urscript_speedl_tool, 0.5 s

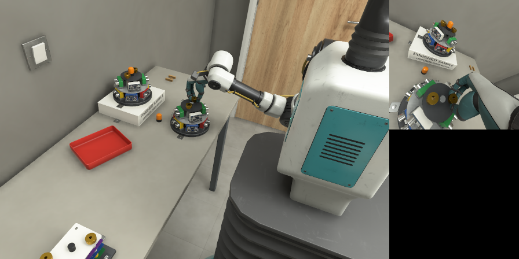R 47 620 973, 0 100 0, -63 0 78, 12, tips 8 34 123, 24 61 125, 3 59 124, -10 43 56, -22 41 51. Base. Camera 737, 5 63 78, 100 -7 0

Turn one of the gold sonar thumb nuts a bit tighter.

speedl(in_tool([0.001, -0.001, 0.000, 0.00, 0.01, 0.29]), a=5)
rq_move(255)
set_thumb([0.002, 0.000, -0.001])
set_index([0.000, -0.007, -0.005])
set_middle([0.001, 0.006, 0.004])
set_ring([0.000, 0.000, 0.000])
set_little([0.000, 0.000, 0.000])
set_base([0.000, 0.000, 0.000])
